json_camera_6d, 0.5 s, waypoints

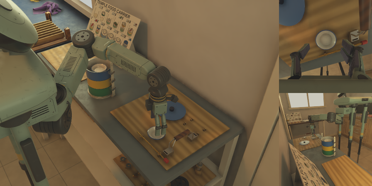R 73 132 1236, 0 78 63, 26 61 -75, 94. Base. Camera 1742, 0 -78 -63
{"arm": {"position": [0.073, 0.132, 1.236], "rotation": [0.965, -0.165, 0.202, 0.261, 0.608, -0.750], "gripper": 0.094}, "base": [0.000, 0.000, 0.000]}

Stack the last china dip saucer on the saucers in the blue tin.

{"arm": {"position": [0.075, 0.167, 1.264], "rotation": [0.964, -0.173, 0.204, 0.267, 0.609, -0.747], "gripper": 0.094}, "base": [0.000, 0.000, 0.000]}
